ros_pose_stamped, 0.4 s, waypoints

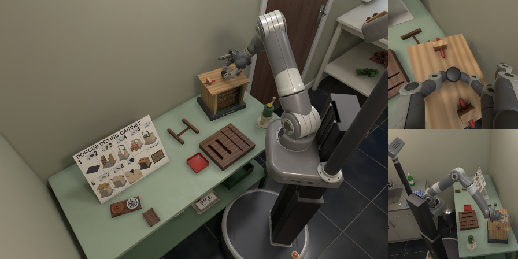R 368 -558 272, 62 0 -79, 15 -98 11, 26, tips 0 -26 175, 30 106 172, 0 24 177, -30 96 176. Base. Camera 372 781 1357, 9 -63 -77, -99 -12 -1
pose: {position: {x: 0.3683, y: -0.5577, z: 0.2722}, orientation: {x: 0.941, y: 0.087, z: 0.325, w: 0.028}}
gripper: {position: 0.0263}
thumb: {thumb_x: 0.0000, thumb_y: -0.0260, thumb_z: 0.1747}
index: {index_x: 0.0303, index_y: 0.1055, index_z: 0.1719}
middle: {middle_x: 0.0000, middle_y: 0.0236, middle_z: 0.1772}
ring: {ring_x: -0.0303, ring_y: 0.0956, ring_z: 0.1757}
base: {forward: 0.0000, left: 0.0000, turn_left: 0.000}

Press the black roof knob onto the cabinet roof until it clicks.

pose: {position: {x: 0.3671, y: -0.5577, z: 0.2631}, orientation: {x: 0.942, y: 0.090, z: 0.323, w: 0.023}}
gripper: {position: 0.0115}
thumb: {thumb_x: 0.0000, thumb_y: 0.0074, thumb_z: 0.1586}
index: {index_x: 0.0303, index_y: 0.1078, index_z: 0.1704}
middle: {middle_x: 0.0000, middle_y: -0.0268, middle_z: 0.1468}
ring: {ring_x: -0.0303, ring_y: 0.0953, ring_z: 0.1759}
